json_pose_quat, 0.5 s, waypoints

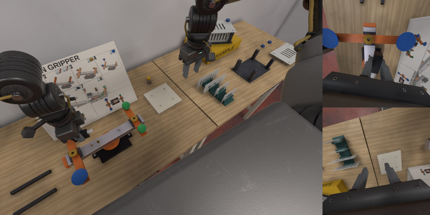R 461 -380 1078, 0 0 -100, -9 100 0, 48. L 451 98 1013, 0 0 -100, 99 -10 0, 22. Base. Head -30 56. Camera 111 -36 1522, 48 -28 -83, -50 -86 0
{"right": {"position": [0.461, -0.380, 1.078], "rotation": [0.001, 0.043, -0.999, 0.001], "gripper": 0.048}, "left": {"position": [0.451, 0.098, 1.013], "rotation": [0.001, -0.742, -0.670, -0.001], "gripper": 0.022}, "base": [0.000, 0.000, 0.000], "head": [-0.527, 0.977]}

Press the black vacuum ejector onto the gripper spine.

{"right": {"position": [0.461, -0.379, 1.078]}, "left": {"position": [0.428, 0.075, 1.001], "rotation": [0.002, -0.679, -0.734, -0.001], "gripper": 0.000}, "head": [-0.525, 0.976]}
